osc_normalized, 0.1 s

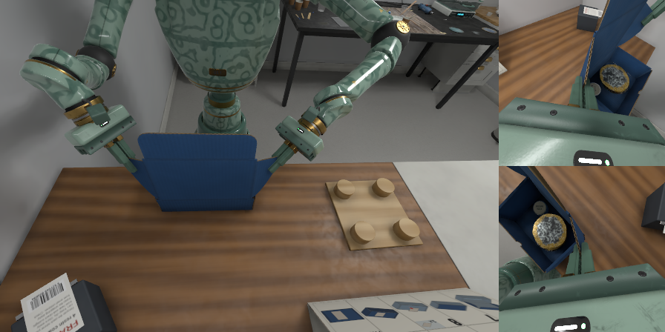R 567 -154 982, 27 42 -87, 88 -47 4, 2. L 541 164 971, 53 -65 -54, -79 -61 -5, 2. Base. Camera 875 74 1395, -61 7 -79, 0 100 8

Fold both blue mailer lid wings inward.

[-0.033, 0.008, -0.009, 0.016, -0.026, -0.135, 1.00, -0.029, -0.024, -0.012, -0.001, -0.035, 0.116, 1.00, 0.000, 0.000, 0.000]
